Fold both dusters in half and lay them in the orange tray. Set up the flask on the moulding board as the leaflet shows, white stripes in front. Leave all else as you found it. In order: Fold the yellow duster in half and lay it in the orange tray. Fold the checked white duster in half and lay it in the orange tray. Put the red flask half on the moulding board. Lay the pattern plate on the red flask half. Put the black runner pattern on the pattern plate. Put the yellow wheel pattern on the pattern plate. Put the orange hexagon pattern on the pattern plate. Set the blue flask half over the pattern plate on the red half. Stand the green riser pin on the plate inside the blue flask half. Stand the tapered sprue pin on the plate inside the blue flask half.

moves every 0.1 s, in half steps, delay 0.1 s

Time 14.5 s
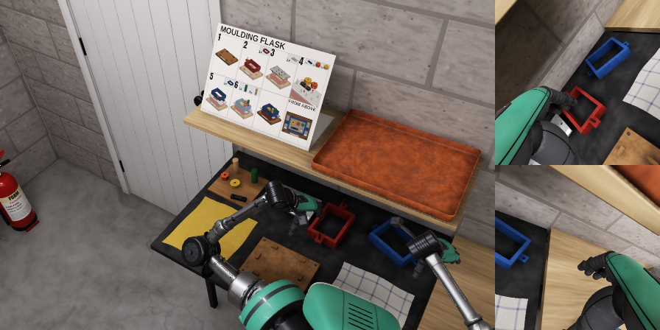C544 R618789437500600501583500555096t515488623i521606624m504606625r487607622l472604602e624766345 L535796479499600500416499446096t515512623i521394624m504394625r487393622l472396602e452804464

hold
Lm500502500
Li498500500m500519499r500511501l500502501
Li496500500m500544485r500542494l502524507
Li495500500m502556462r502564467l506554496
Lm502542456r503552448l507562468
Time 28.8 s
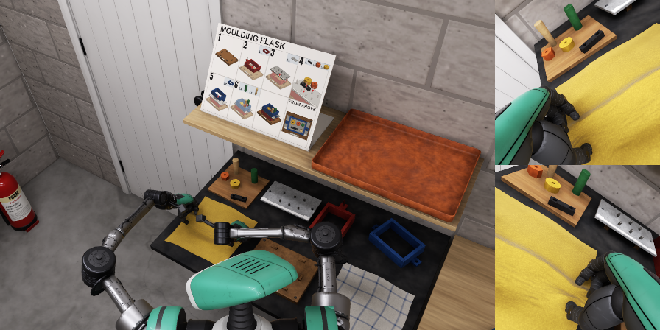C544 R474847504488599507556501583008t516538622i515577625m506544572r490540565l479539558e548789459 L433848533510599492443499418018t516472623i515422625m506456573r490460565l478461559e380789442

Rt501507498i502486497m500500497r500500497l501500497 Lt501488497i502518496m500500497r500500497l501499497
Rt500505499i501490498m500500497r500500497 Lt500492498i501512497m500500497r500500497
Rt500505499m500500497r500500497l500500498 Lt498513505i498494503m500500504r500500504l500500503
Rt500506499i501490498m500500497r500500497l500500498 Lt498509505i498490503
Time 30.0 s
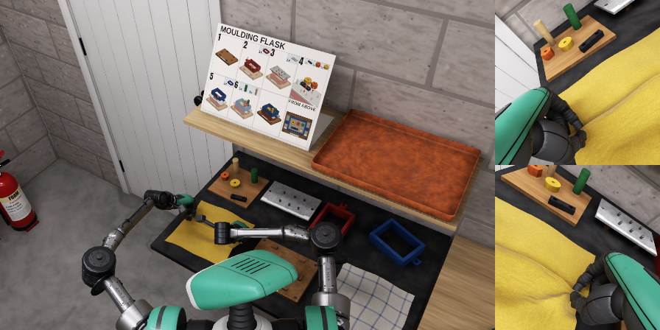C544 R474847504488599507556501583000t517549620i516564624m506545563r490541557l478541551e548790459 L433849533510599492443499418000t516457621i516442623m507457568r490460561l479460555e380789442

Rr499502499 Lm500500497l500500498
R498502499i501487496 L498502499m500500497r500499497l500499498
R498496499t500507497 L498496499l500499498
R498482499 L498482499m500499498
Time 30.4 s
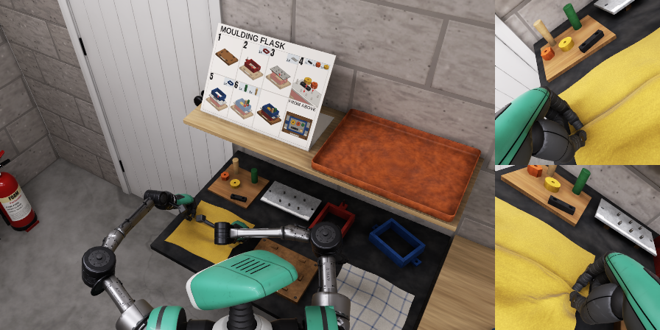C544 R474847504488599507556501583000t517549620i516563624m506545563r490543556l478542551e548790459 L433849533510599491443498418000t516456622i516441624m507457565r491460558l479460553e380789441

R499466498 L498466499r499499499l500499499
R500448500i502488496 L501448498i502512496m500499499
R500440500 L502438499m500499499r499499499
R501432502t501507498 L504432501t501491497r500498499
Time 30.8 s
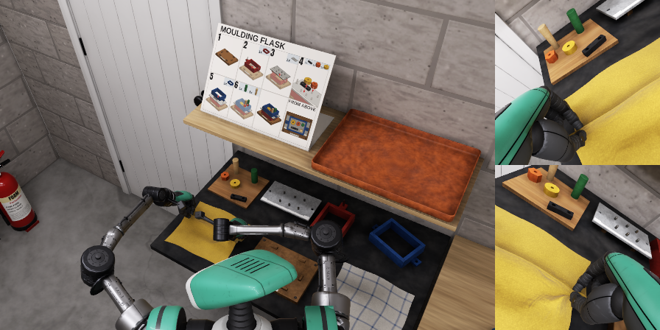C544 R473841504488599506556502583000t516549620i515563624m506545563r490543556l478542551e548787459 L433843532509599491443498418000t516456622i516441624m507456563r490458557l478459551e380787441

R502428507 L505428504i502512496
R504422507 L505422504
R504416507500498500500 L505416504t501490496i502513495
R498420499500494500500t501507497i502487496 L495420488501494498500
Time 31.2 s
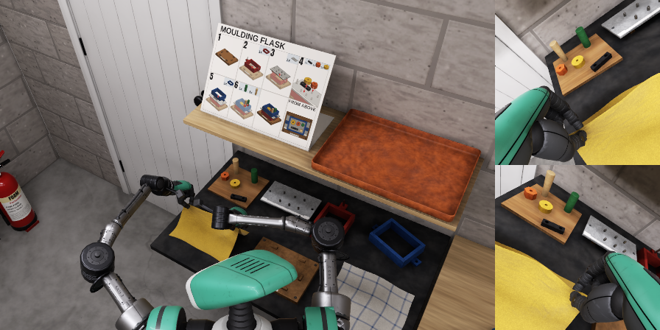C544 R474827505488599506556502583000t516550621i515564624m506545563r490543556l478542551e548781457 L433829533509599491443498418000t516456622i516442624m507455562r490457556l478458551e382782441

R489430489501488498500 L482430466501488498500
R476442473502482499500 L465442440500480500500
R468450460502476499500 L454450421500476500500
R463458452502474501500 L449456409501474498500
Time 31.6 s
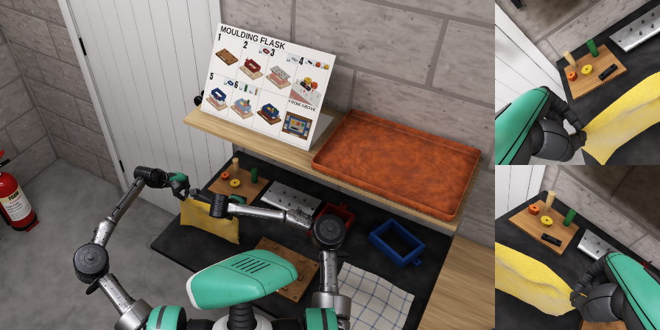C544 R471811502488599506548501588000t516550621i515564625m506545563r490543556l478542551e547774455 L429813526511599493452499412000t516456622i516442624m507455562r490457556l478458551e375776430

R463458452500472500500 L447460406501474498500
R470464458500476500500 L454466419500476500500
R476472468500482500500 L464474436498482499500
R486484482500490500500 L480484461498490501500
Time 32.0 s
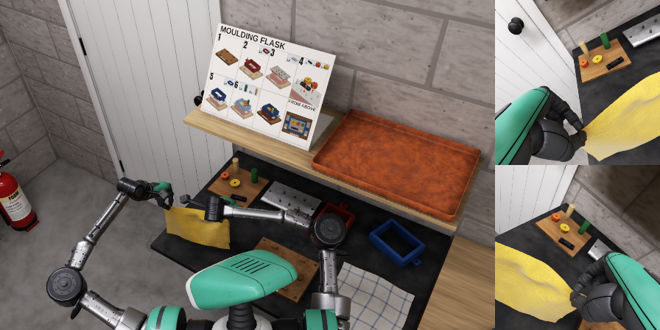C544 R465804494488599504533500594000t516550621i515564625m506545563r490543556l478542551e546771454 L420806510513599496466501406000t516456622i516442624m507455562r490457556l478458551e366778417

R494494492 L490494485498496501500
L499500498
hold
hold
